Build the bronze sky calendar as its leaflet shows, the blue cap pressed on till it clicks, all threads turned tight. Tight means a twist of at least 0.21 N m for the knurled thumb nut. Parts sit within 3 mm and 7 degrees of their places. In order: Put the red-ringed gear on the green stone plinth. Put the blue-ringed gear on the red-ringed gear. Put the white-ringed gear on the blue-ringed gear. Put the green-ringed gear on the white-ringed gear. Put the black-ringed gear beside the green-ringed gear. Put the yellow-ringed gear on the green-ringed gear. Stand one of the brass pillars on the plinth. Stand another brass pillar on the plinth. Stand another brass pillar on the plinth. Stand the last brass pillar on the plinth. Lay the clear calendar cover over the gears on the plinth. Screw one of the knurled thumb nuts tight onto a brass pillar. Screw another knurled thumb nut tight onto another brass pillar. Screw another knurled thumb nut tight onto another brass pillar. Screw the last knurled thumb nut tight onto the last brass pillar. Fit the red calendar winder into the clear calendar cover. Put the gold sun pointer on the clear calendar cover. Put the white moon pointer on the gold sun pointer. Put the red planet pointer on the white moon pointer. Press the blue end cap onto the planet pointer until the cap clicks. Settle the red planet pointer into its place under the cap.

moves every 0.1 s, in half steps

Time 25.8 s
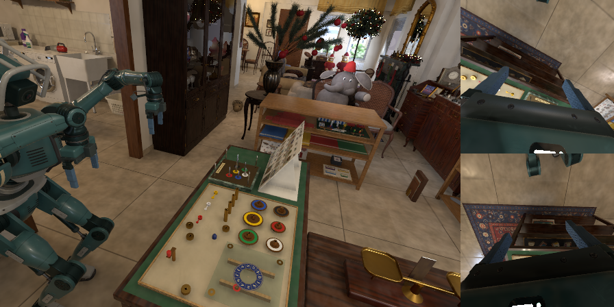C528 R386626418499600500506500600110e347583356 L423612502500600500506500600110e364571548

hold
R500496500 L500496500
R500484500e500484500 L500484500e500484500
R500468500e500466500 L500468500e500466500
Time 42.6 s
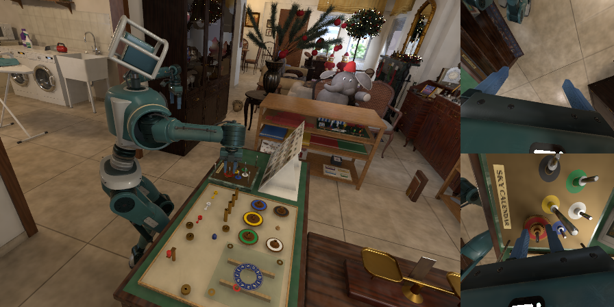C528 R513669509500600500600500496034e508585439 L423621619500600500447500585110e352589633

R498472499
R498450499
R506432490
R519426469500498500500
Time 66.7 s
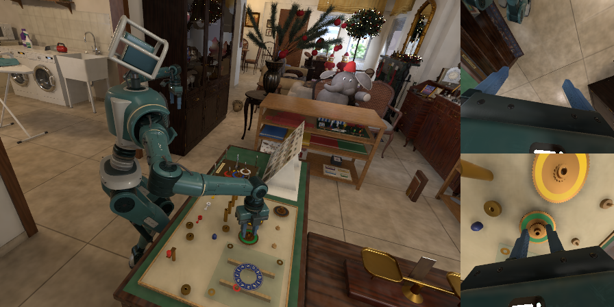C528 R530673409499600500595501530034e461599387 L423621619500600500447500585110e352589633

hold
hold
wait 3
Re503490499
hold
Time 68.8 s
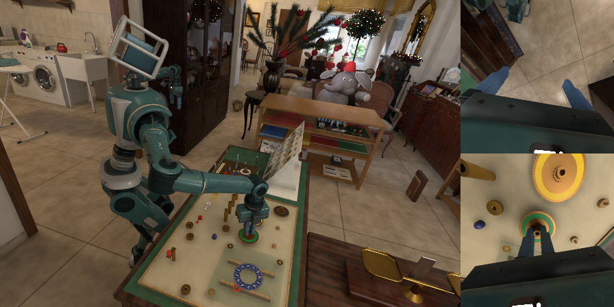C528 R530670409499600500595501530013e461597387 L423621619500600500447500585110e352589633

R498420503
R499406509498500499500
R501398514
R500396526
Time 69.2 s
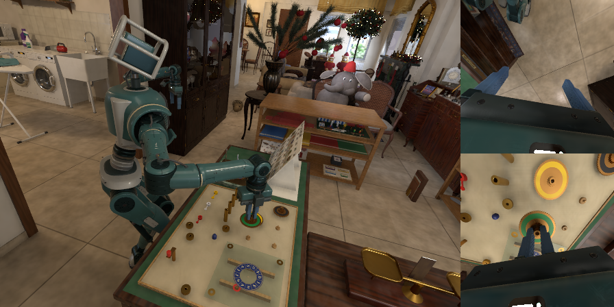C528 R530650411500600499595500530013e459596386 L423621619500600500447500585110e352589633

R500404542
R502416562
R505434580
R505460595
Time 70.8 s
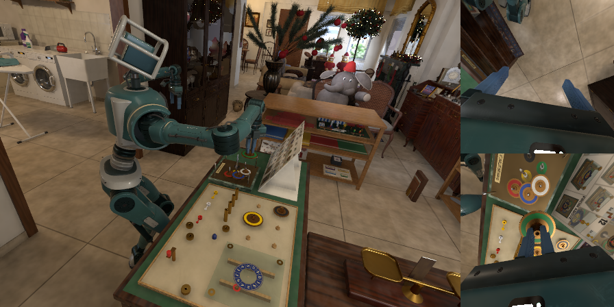C528 R533629495500600499595501530013e504583427 L423621619500600500447500585110e352589633

R503508607502500501500
R504524601e527498589
R504544589e521508581
R503568572e515524563
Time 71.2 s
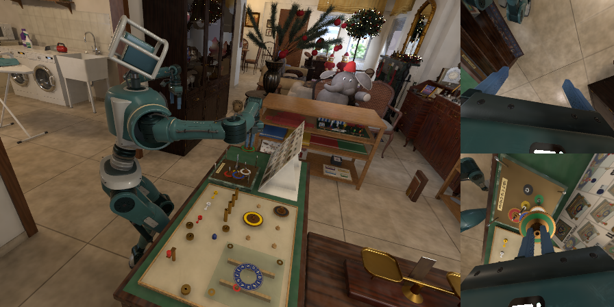C528 R533635517499600499595501530013e510583447 L423621619500600500447500585110e352589633

R503584549e511536547
R502584527e506538525
R503570511e503528511
R502546501
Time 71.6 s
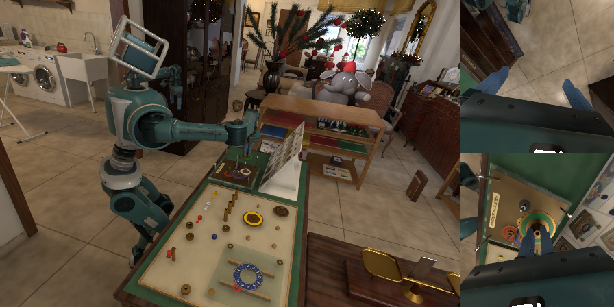C528 R534652525499600499595501530013e511590454 L423621619500600500447500585110e352589633

R501522498
R501510498
R501506498
hold
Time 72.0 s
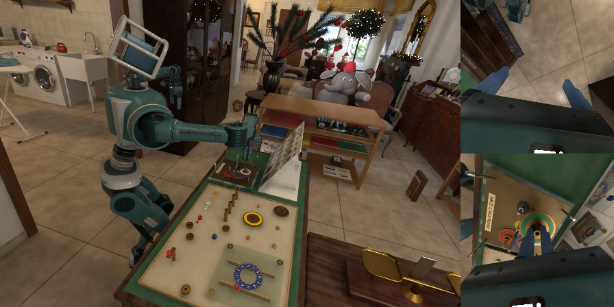C528 R534656525499600499595501531013e511592454 L423621619500600500447500585110e352589633

hold
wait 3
R500500500
R500504500
R498508499
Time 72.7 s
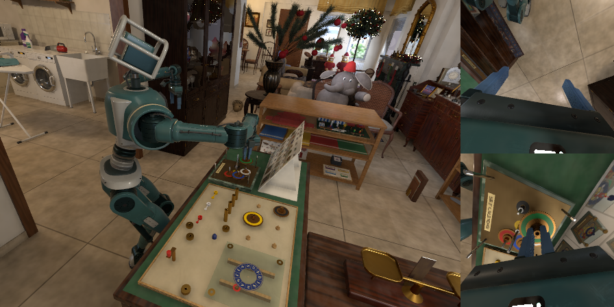C528 R534657525500600499595501531013e511592454 L423621619500600500447500585110e352589633

R498508499
R500508500
R500510500
R500510500
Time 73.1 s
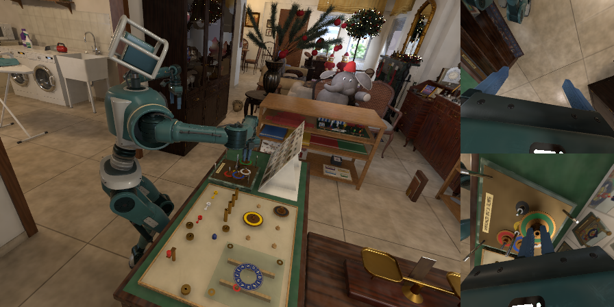C528 R534659525500600499595501531013e511593454 L423621619500600500447500585110e352589633

R500510500
R500508500
R500508500
R500510500
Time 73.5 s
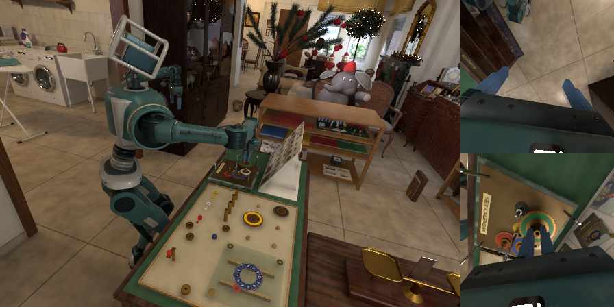C528 R534661525499600499595501531013e511594454 L423621619500600500447500585110e352589633

R500510500
R500510500
R500508500
R500508500
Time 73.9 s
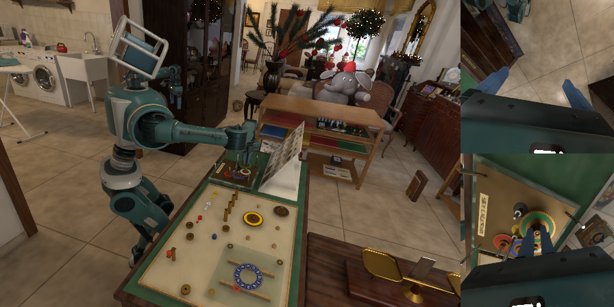C528 R534664524499600499595501531013e511595454 L423621619500600500447500585110e352589633

R500510500
R499508502
hold
hold
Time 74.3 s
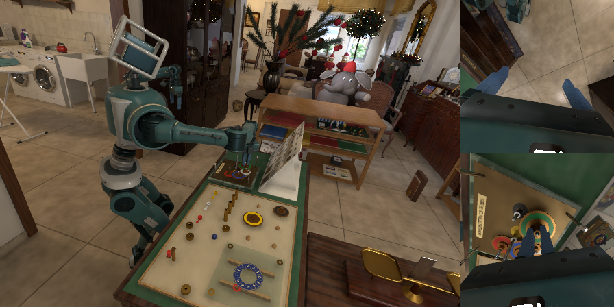C528 R534665525500600499595501531013e511596455 L423621619500600500447500585110e352589633

R498502499500500500521
hold
hold
hold
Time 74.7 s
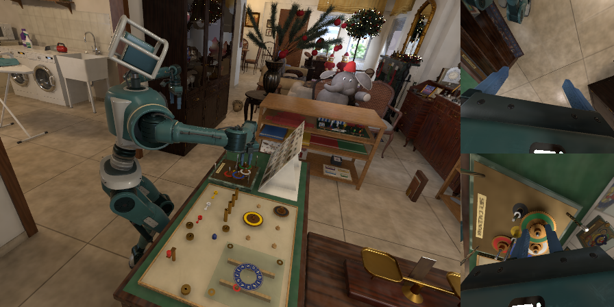C528 R534666525500600499595500531034e511596455 L423621619500600500447500585110e352589633

hold
R500492500
R500480500
R501458494
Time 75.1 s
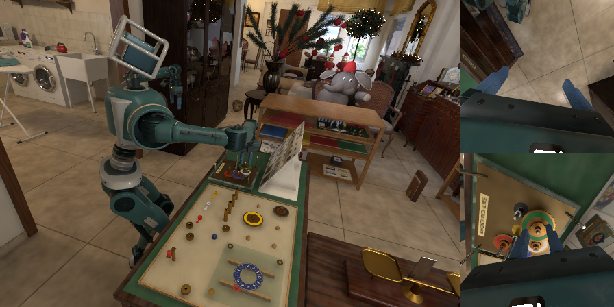C528 R533663524500600499595501531034e511595454 L423621619500600500447500585110e352589633

R502438485500498500500
R507436458500494500500
R510446426500490500500
R512466407500488500500
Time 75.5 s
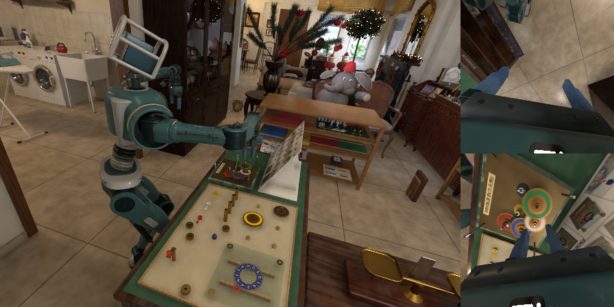C528 R535650513500600500593500536034e510590445 L423621619500600500447500585110e352589633

R513482398500486500500
R514494396500484500500
R514498396498482499500
R517500396498482499500e461496425
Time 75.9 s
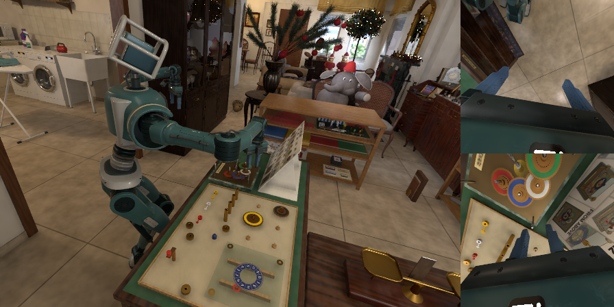C528 R539648490500600500588500547034e504590426 L423621619500600500447500585110e352589633

R520500398500482500500
R527500397500482500500
R535500400498482499500
R546502406498482499500
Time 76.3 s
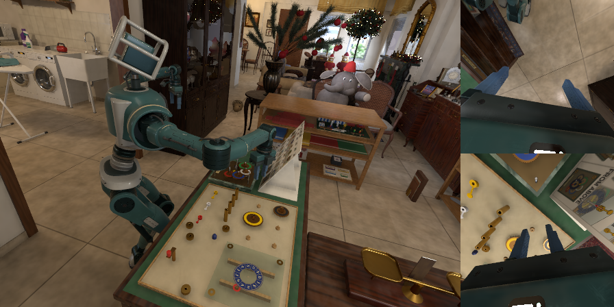C528 R545648468501600500581499559034e496591413 L423621619500600500447500585110e352590633

R558502413500482500500
R572502424500484500500
R584506439500484500500
R583526457498484499500
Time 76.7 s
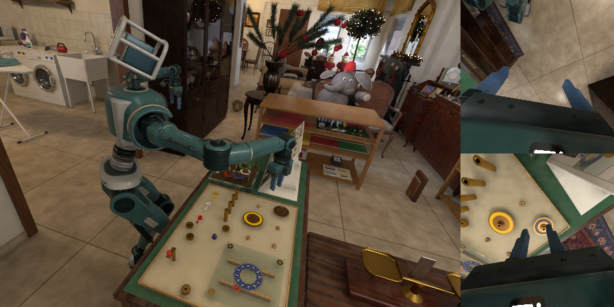C528 R562650452500600501573500569034e496592413 L423621619500600500447500585110e352590633

R575552466498486499500e534510549
R551568477498490499500
R528570489499492497500
R513556498
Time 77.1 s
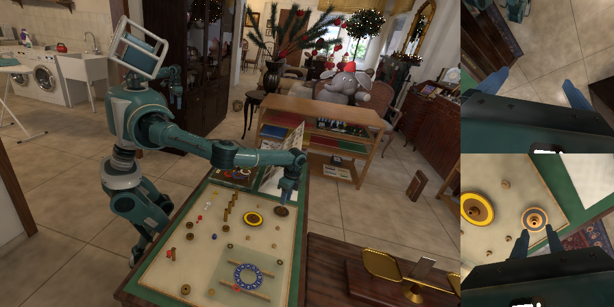C528 R571664447500600500567500574034e501595421 L423621619500600500447500585110e352589633

R504532500
R501516503500500500500
R499508502
hold
